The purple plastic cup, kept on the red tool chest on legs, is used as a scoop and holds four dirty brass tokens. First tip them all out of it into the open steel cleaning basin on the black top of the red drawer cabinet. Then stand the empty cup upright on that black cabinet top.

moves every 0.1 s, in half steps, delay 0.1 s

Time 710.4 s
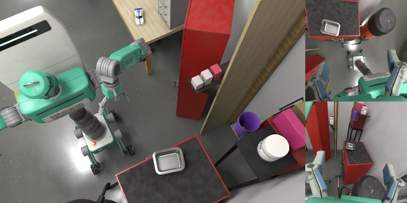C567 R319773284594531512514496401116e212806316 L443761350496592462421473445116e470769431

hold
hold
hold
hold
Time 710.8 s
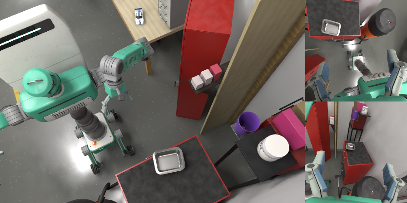C567 R321773285594531512514496401116e212806316 L445761351495592461422472445116e469769431

hold
hold
hold
R504496505 L529506513497498497500
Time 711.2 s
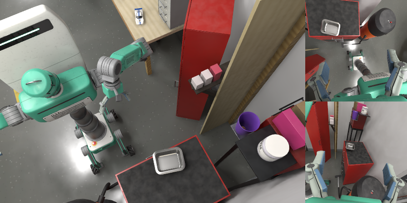C567 R319773284594531512514496401116e212807316 L443761351495592461421473444116e469768430

L556516519494496493500
L582524526493496491500
L598528530493496490500
L606532530492494488500
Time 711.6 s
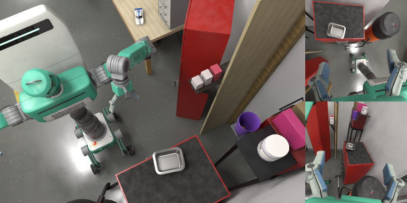C567 R319773284594531512514496401116e212806316 L456765354501591458421475444116e473772435

L606532530492494486500
L604530528492494486500
L603530526490494486500
L603530525489494484500
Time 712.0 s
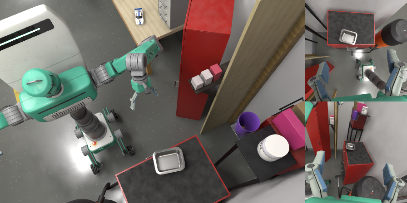C567 R320773284594531512514496401116e212807316 L478772359511587453421479442116e481782444

L605530526489492484500
L605530524489492484500
L604530522491492482500
L606530520491492482500
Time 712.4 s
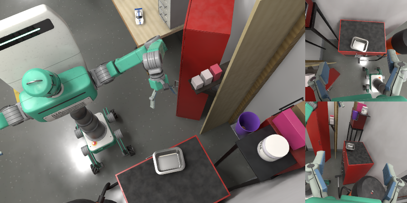C567 R320773284594531512514496401116e212807316 L501779364523582447422482440116e487793452

L605530518489492482500
L604530516486492481500
L604530514486492479500
L605528509486490479500
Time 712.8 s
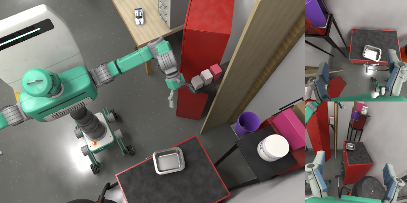C567 R320773284594531512514496401116e212807316 L523786367536573442424487437116e490804458

L606528507486490479500
L605528503485490475500
L606528499484488473500
L604526493482488472500
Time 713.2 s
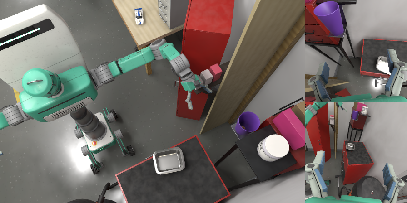C567 R320773285594531512514496401116e212807316 L546793368550560438426493433116e492813461

L602524487479488471500
L598522478479486471500
L587518471479486471500
L566510470482488472500
